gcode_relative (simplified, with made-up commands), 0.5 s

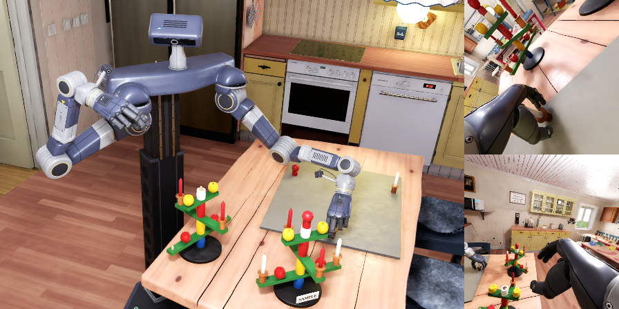R 339 -303 473, 35 58 -74, 91 0 42, 46, tips 15 16 125, 23 77 126, 6 78 126, -10 40 66, -21 39 59. L 625 292 39, 6 3 -100, -50 87 -1, 45, tips 15 -17 124, 24 -77 125, 7 -77 125, -10 -40 66, -21 -39 59. Base. Camera 1534 -850 1063, -71 53 -46, 58 81 4

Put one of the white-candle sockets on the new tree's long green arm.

T1 G91 G1 X0.0 Y0.0 Z0.0 A0.0 B0.0 C0.0 S46.2
T2 G91 G1 X-0.5 Y0.1 Z-0.7 A0.0 B0.0 C0.0 S17.3
T2 M100 (thumb) -0.1 -15.7 0.1
T2 M100 (index) 0.1 13.7 0.1
T2 M100 (middle) 0.0 14.8 0.1
